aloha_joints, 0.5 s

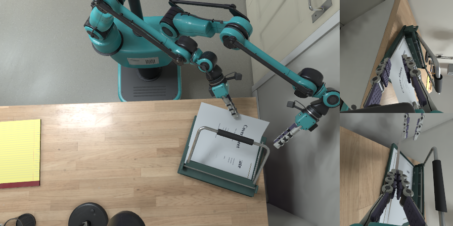R joints -60 25 115 -36 39 169, 488 418 1010, 71 48 -51, 67 -24 70, 1. L joints 53 54 94 57 96 -4, 615 594 1002, 60 -60 -54, 38 -38 84, 30. Torso joints 9. Camera 665 144 2076, -17 0 -98, 4 100 -1
[0.919, 0.935, 1.637, 0.997, 1.682, -0.071, 0.26, -1.043, 0.428, 2.000, -0.636, 0.679, 2.946, 0.01, 0.009]

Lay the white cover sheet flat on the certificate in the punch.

[0.919, 0.934, 1.638, 0.998, 1.682, -0.072, 0.26, -1.008, 0.493, 2.075, -0.703, 0.649, 2.913, 0.00, 0.009]
